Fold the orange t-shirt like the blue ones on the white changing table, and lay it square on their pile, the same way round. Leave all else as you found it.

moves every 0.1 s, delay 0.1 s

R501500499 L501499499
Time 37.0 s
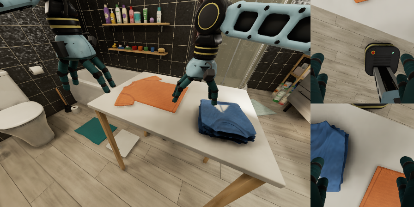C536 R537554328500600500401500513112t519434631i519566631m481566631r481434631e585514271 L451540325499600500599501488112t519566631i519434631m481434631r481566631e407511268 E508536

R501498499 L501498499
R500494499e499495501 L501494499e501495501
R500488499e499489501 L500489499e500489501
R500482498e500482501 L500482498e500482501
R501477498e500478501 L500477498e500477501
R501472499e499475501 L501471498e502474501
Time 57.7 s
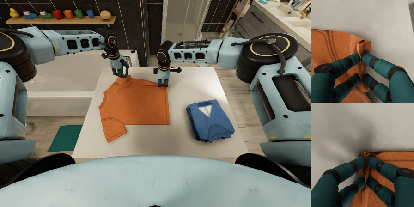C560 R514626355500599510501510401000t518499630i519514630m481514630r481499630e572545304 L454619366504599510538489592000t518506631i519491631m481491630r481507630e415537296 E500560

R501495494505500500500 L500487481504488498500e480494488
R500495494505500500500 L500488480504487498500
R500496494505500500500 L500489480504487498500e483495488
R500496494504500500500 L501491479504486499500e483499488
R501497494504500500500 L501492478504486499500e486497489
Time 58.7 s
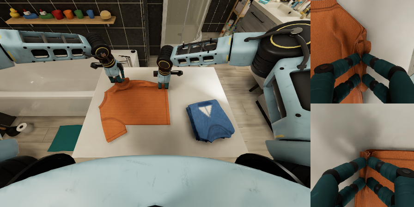C560 R514623351499597525501525403000t518500630i519514630m481513630r481499630e577539302 L453611349500597526496474597000t518506631i519491631m481491630r481507630e400533284 E500560

R501500493504500500500 L501502478504485501500
R501500494505500500500 L501504479504486501500
R500500494505500500500e500495499 L501505479504486501500
R500501493505500500500e499494499 L501507480504487501500e498505500
R500502493504500500500 L500509480504487502500e498510502
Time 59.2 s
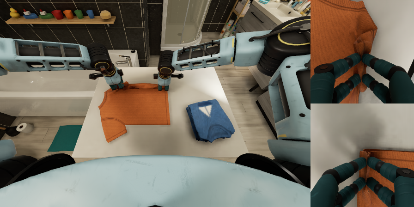C560 R514623349499595532501532405000t518500630i519514630m481513630r481499630e577537302 L453613340492595532475467591000t518506631i519491631m481491630r481507630e398533282 E500560

R501502494504500500500 L500510481504488502500e499511503
R501502495505500500500 L500511483504488502500
R501503495505500500500 L501512484504489502500
R501503495505500500500 L501513485504490502500
R500503496504500500500 L501513487503492502500
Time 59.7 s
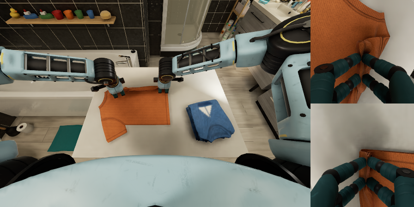C560 R514624347499592539501539408000t518500630i519514630m481513630r481499630e577536302 L453618333484592536460461583000t518506631i519491631m481492630r481507630e398537284 E500560

R500503497504500500500 L501513489503493502500
R500503497504500500500 L500512491503495502500
R501503497503500500500 L500511493503496502500
R501503497503500500500 L500509494503497502500
L501508495502497501500
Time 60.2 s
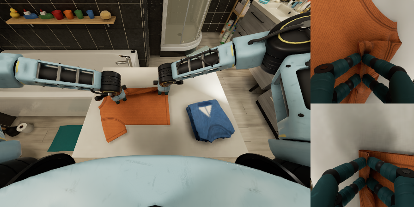C560 R514625346499590544501544410000t518500630i519514630m481513630r481499630e577536302 L453623329478590538454456577000t518506631i519491631m481492630r481507630e401539287 E500560

R501502498502500500500 L501507496502498501500
R501501499502500500500 L501505497501498501500e501507503
L500503498e499509501
R500500499 L500502498e498509500
R500500499 L500501499e499506500
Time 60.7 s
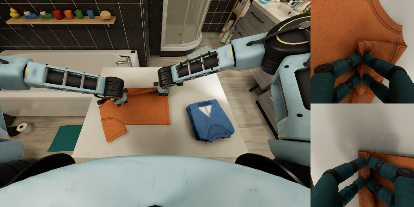C560 R514626346499588547501547412000t518500630i519514630m481513630r481499630e577536302 L453626328475589539452454575000t518506631i519491631m481492630r481507630e401542288 E500560

L500500499501500500500
hold
hold
hold
hold
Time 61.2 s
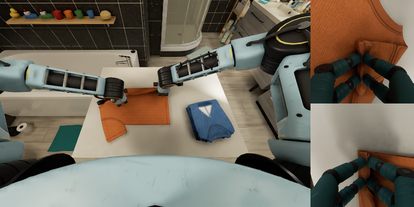C560 R514626346499588547501547412000t518500630i519514630m481513630r481499630e577536302 L453626328475588540452453574000t518506631i519491631m481492630r481507630e401543288 E500560

hold
L501500500
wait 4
Rt501523483i500463475m500464476r500534471 Lt501473482i500538471m500536473r500465473
Rt501508493i500477488m500478488r500517487 L500499499t501488492i500522486m500521488r500481488
Rt500487500i500498499m500499499r500491499 Lt501508499i500498498m500497499r500505499
Rt500481501i500509501m500509501r500479501 Lt501516500i500486500m500486501r500516501
R501499499t500477502i500512502m500512502r500477501 Lt501518500i500483500m500483501r500518501
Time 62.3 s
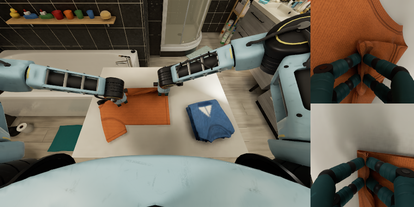C560 R514626346499588547501547412006t518490630i519513629m481513629r481492630e577536302 L453626328475588540452453574007t518512630i519489630m481489630r481511630e401543288 E500560

Rt500484501m500512502r500481501 Li500485501r500516501
Rt500494500i500505501m500505501r500492500 Lt500504500i500494500m500494500r500506500
Ri500503500m500503500r500499500 Lr500501500
L501499499i500499501
R500499498
R500498498 L501498498m500498501
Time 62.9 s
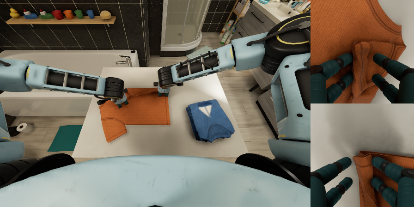C560 R514626345499588547501547412030t518476631i519522631m481523631r481476631e577536302 L453626328475588540452453574030t519524631i519477631m481477631r481524631e401543288 E500560

R500497498i500502501m500502501 L501497498m500499501
R501497498i500502501 L501497498r500499500
R501497498i500500501m500500501 L501497498
R501497498i500499500m500499500 L501497498
R500497498 L501497498m500501500
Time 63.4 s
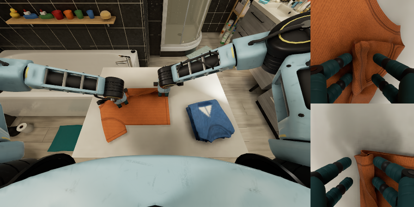C560 R514625345499588547501547412031t518476631i519524631m481524632r481477631e577536302 L453625328475588540452453574031t519524631i519477631m481476631r481523631e401542288 E500560

R500497498 L501497498
hold
R501499498
L501499499
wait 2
R500499499
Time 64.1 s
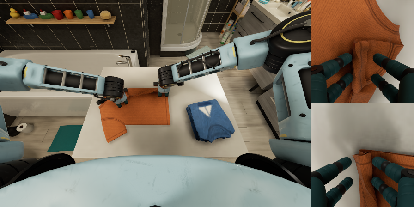C560 R514624345499588547501547412031t518476631i519523631m481523631r481477631e577535301 L454624327475588540452453574031t519524631i519477631m481477631r481523631e401542288 E500560

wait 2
R501499500499500500500 L500500499499500500500
R501500500498500500500 L500500499498500499500
R501500501496500500500 L500500500496500497500
R500500501493500500500 L500500500494500496500
R500500502491500500500 L500500500492500495500
R500500502489500500500 L500501501491500494500
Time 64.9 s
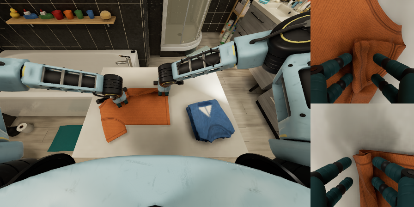C560 R514624345499591541501541409031t518476631i519523631m481523631r481477631e577536302 L454624327478591535451459577031t519524631i519477631m481477631r481523631e399542286 E500560

R501500503487500500500 L500501501489500493500
R501501503486500500500 L500501501488500492500
R500501502485500500500 L500501500487500492500
R500500502485500500500 L500501500487500492500
R500500501484500500500 L500500500487500492500
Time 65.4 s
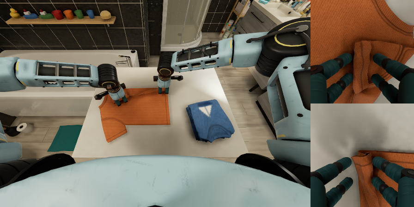C560 R514625346500598521501521402031t518476631i519523631m481523631r481477631e576540303 L454626327489598518448479582031t519524631i519477631m481477631r481523631e397544284 E500560

R500500500485500500500 L500500501488500492500
R500500500487500501500e490509503 L500500500488500492500
R501500498489500501500 L501500499490500494500
R501499496493500500500 L502499496494500496500
R501499492496500500500 L504499493497500498500
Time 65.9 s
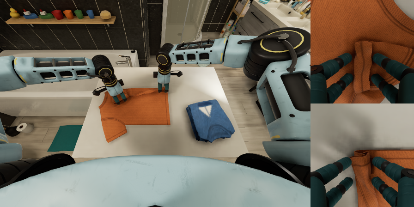C560 R514625346500600500501500400031t518476631i519523631m481523631r481477631e573544304 L454626327500600500446500584031t519524631i519477631m481477631r481523631e396545284 E500560

R501499489497500500500 L506499491498500498500
R501499486 L507499489498500499500
R501500485498500500500 L508499487498500499500
R501500484497500500500 L508500487498500499500
R501500485497500500500 L508500488497500498500
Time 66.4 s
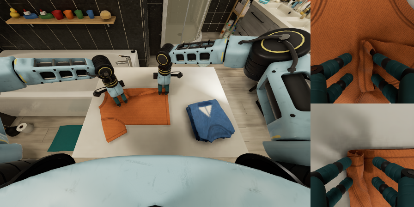C560 R514625341500600496501496400031t518476631i519523631m481523631r481477631e575543303 L456626323502600496446504584031t519524631i519477631m481477631r481523631e396546283 E500560

R501499485497500500500 L508500488
R501500486 L507499489498500499500
R500500487 L506499490e501497501
R501500488499500500500 L506499490e501497501
R501500488 L506500490499500499500e501498501
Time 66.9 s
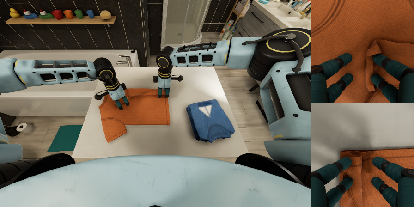C560 R514625335500600493501493400031t518476631i519523631m481523631r481477631e577543303 L459626319504600494446508584031t519524631i519477631m481477631r481523631e396545283 E500560

R501500488498500500500 L506500490
R500500488 L506500490
R500501488 L506500491499500500500
R501501488499500500500 L506500491
R501500489 L506500491499500499500
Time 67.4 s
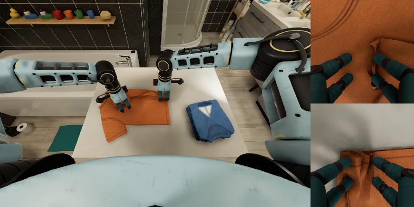C560 R514626330500600491501491400031t518476631i519523631m481523631r481477631e578543303 L462626315505600492446509584031t519524631i519477631m481477631r481523631e396545284 E500560

R501500489499500500500t500501500 L505500491499500499500
R500499490499500500500 L505499491
R500498490e500495499 L505498492
R500496491e501496499 L505495492
R501493490e501495499 L505492492
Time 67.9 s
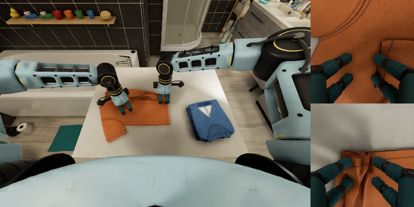C560 R514626326500600490501490400030t518477631i519523631m481523631r481477631e579541302 L464626311505599491446510584031t519524631i519477631m481477631r481523631e396545284 E500560

R501489491e503493498 L504489493
R501487492 L504488493
R500487493 L504487494
R500487494 L504488495
R501489495 L503490495
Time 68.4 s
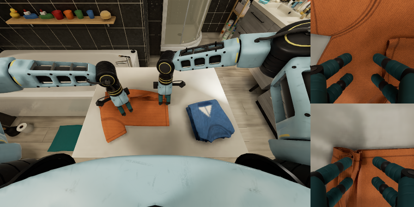C560 R514621323500600490501490400030t518477631i519523631m481523631r481477631e581538301 L466621309506599492446510584031t519524631i519477631m481477631r481523631e396543283 E500560

R501492496 L502492496
R501494497 L502494497
R500496498
hold
hold
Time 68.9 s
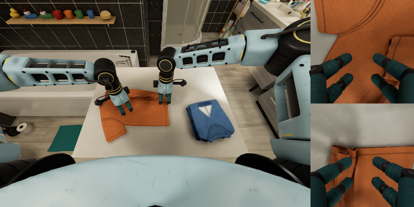C560 R514618321500600490501490401030t518477631i519523631m481523631r481477631e581537301 L466618308505599491446510584031t519524631i519477631m481477631r481523631e396543283 E500560

hold
R500499500 L503499498500501500500
R499499501499500500500 L506499497500502500500
R497500504 L512499495500503500500
R495500507498500500500 L518500493501505500500
R493500511 L525500491502507501500
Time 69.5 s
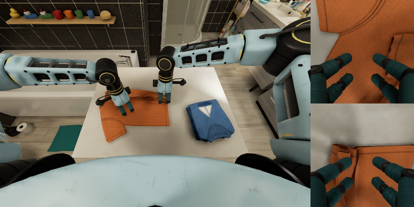C560 R513618323500599489501489401030t518477631i519523631m481523631r481477631e580538302 L469618307505599491449510585031t519524631i519477631m481477631r481523631e398542285 E500560

R491500513498500500500 L530500489502508501500
R490500515497500500500 L534500487502510501500e528494521
R490499515497500500500 L535500486502511500500
R490500513497500501500 L535500487502512500500
R491500512497500501500 L534500488502512500500
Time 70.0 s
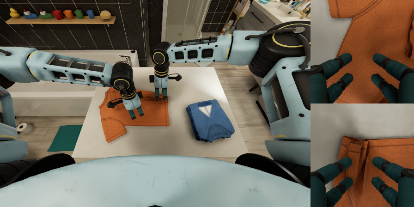C560 R509618329501599484501484401030t518477631i519523631m481523631r481477631e573541303 L483618302503600494461507592031t519524631i519477631m481477631r481523631e410540294 E500560

R492500509497500500500 L532500489502511500500
R494500507497500500500 L530501490503511500500
R495500504 L527501491503512500500
R497500501499501500500 L525501493503512500500
R498502500 L523501494502512500500
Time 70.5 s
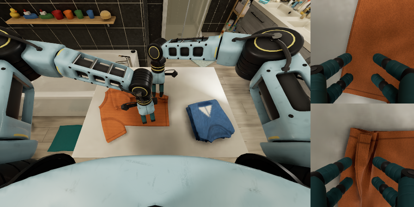C560 R506618333500598479501479402030t518477631i519523631m481523631r481477631e568544304 L496619298501600497479503598031t519524631i519477631m481477631r481523631e424540300 E500560

R498504499500500500500 L521502496502511500500
R499507499 L519504497502510500500
R499508498 L516506498501508500500
R499509498e497502500 L514510499501506500500
R499509497 L511513499501505500500
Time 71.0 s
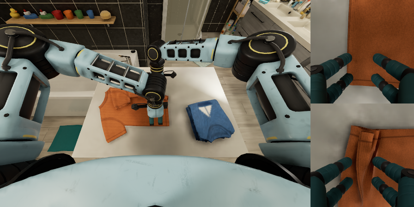C560 R505621333500598479501479402030t518477631i519523631m481523631r481477631e567545305 L505621297500600499494501600031t519524631i519477631m481477631r481523631e433542303 E500560

R500508498 L509514499
R500507498 L506512499500503500500
R500505498 L504508499
R500503498 L502505499
hold
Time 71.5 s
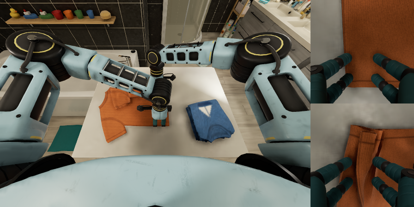C560 R505624332500598479501479402030t518477631i519523631m481523631r481477631e566546305 L508626297499600499499501600031t519524631i519477631m481477631r481523631e437545304 E500560

L500501499
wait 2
L500500499
L500501499
hold
L500502499
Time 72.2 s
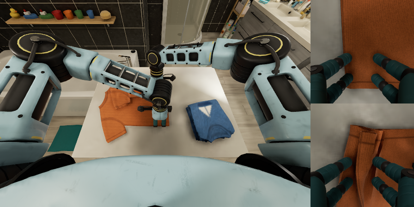C560 R505624332500598479501479402030t518477631i519523631m481523631r481477631e566546305 L508627297499600499499501600031t519524631i519477631m481477631r481523631e437545304 E500560

hold
L500502499
hold
L500502499
hold
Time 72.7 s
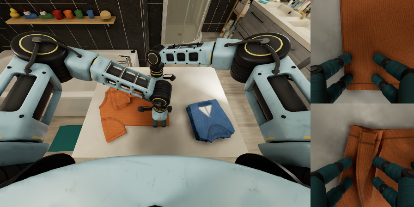C560 R505624332500598479501479402030t518477631i519523631m481523631r481477631e566546305 L508628297499600499499501600031t519524631i519477631m481477631r481523631e437546304 E500560

L500502499
hold
L500502499
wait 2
R500501499t500504500i500495500m500495500r500504500
Lt500499501r500501501
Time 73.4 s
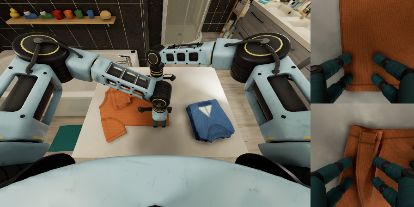C560 R505624332500598479501479402029t518477631i519523631m481523631r481477631e566546305 L508628297500600500499500600031t519523631i519477631m481477631r481523631e437546304 E500560

R500501499t500504500i500495500m500495500r500504500 Li500501500
R500501499t500504500i500495500m500495500r500504500 Lm500499499
Rt500504500i500495500m500495500r500504500 L500502499
Rt500504500i500495500m500495500r500504500
Rt500504500i500495500m500495500r500504500 L500501499
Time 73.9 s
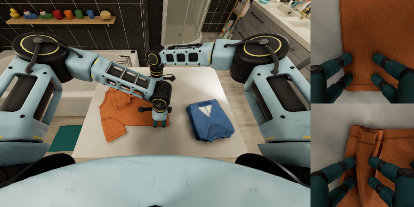C560 R505625332500598479501479402015t518484631i519516631m481516631r481483631e566547305 L508628297499600500499500600029t519523632i519477631m481477631r481523631e437546304 E500560

Rt500504500i500495500m500495500r500504500 Lt500500499m500500501
Rt500504500i500495500m500495500r500504500
Rt500504500i500495500m500495500r500504500
Rt500504500i500495500m500495500r500504500
Rt500504500i500495500m500495500r500504500
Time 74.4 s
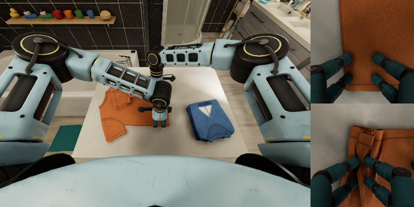C560 R505625332500598479501479402003t518490631i519509631m481509631r481488631e566547305 L508628297500600500499500600029t519523631i519477631m481477631r481522631e437546304 E500560

Rt500504500i500495500m500495500r500502500
Rt500505500i500494500m500494500r500499500 L500501499500501500500
Rt500505500i500493499m500493499 Lr500502501
Rt500506500 Lt499500501m500500499
Rt500503498i500494497m500496498r500503499 Li500499500
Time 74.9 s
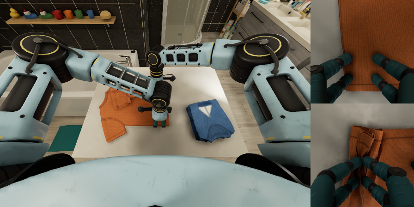C560 R505625332500598479501479402000t518492632i519507633m481504632r481487632e566547305 L508628297500600500499500600029t519523631i519477631m481477631r481523631e437546304 E500560

Rt500514493i500477488m500480489r500520491 Lr500502500
Rt500525485i500463474m500466476r500535479 Lt500501500
R500500499501500500500t500531479i500456462m500458463r500544468
R500501499503500500500 Lm500500501
R500501499505500500500
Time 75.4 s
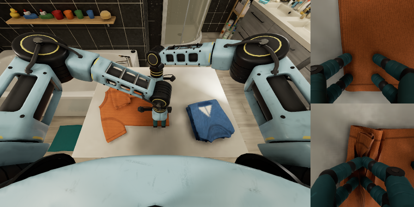C560 R505625332500598480501480402000t518496631i519505632m481503632r481488631e567547305 L508628297500600500500500600030t518523631i519477631m481477631r481523631e437546304 E500560

R501502499508500500500
R501503499510500500500 Lt501501500
R501504499511500500500 L500502499
R500503500510500501500
R500503499509500501500 L500501499
